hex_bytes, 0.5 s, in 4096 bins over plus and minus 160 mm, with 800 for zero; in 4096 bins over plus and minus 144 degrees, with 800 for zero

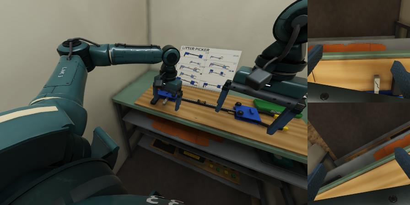R 237 213 219, 0 100 0, -75 0 67, 110. L 56 318 424, 0 100 -1, -76 0 64, 110. Base. Head 42 37. Camera 450, 0 60 80, 100 0 0

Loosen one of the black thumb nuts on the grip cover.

8008008008008008000008068057FF800800800000DDA83E858800800
